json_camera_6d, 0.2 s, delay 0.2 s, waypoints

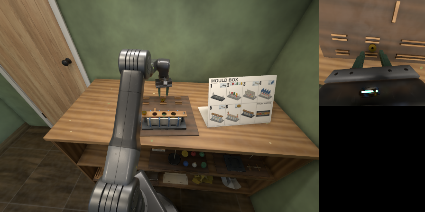R 28 -86 939, 0 75 66, -98 12 -13, 44. Base. Head -34 42. Camera 1489, 0 -74 -67
{"arm": {"position": [0.028, -0.086, 0.939], "rotation": [0.178, 0.654, -0.736, -0.984, 0.116, -0.135], "gripper": 0.044}, "base": [0.000, 0.000, 0.000], "head": [-0.601, 0.731]}

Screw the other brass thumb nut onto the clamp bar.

{"arm": {"position": [0.028, -0.069, 0.954], "rotation": [0.263, 0.640, -0.722, -0.965, 0.172, -0.198], "gripper": 0.044}, "base": [0.000, 0.000, 0.000], "head": [-0.602, 0.731]}
